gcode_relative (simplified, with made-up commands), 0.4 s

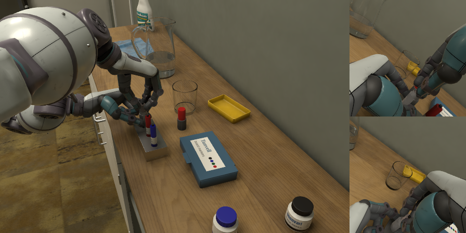R 755 141 114, 0 0 -100, 94 35 0, 3, tips 22 48 152, 34 70 154, 9 71 154. L 752 145 59, 78 -50 -38, -54 -84 0, 5, tips 23 -41 153, 24 -77 155, 9 -56 78. Base. Camera 797 -548 556, 6 81 -58, 100 -9 -2

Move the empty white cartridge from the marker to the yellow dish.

T1 G91 G1 X0.1 Y0.2 Z38.2 A0.0 B0.0 C0.0 S0.0
T1 M100 (thumb) 0.1 2.4 -0.8
T1 M100 (index) 0.0 -2.2 0.2
T1 M100 (middle) -0.7 -1.2 -0.8
T2 G91 G1 X0.0 Y0.0 Z0.0 A0.0 B0.0 C0.0 S0.0
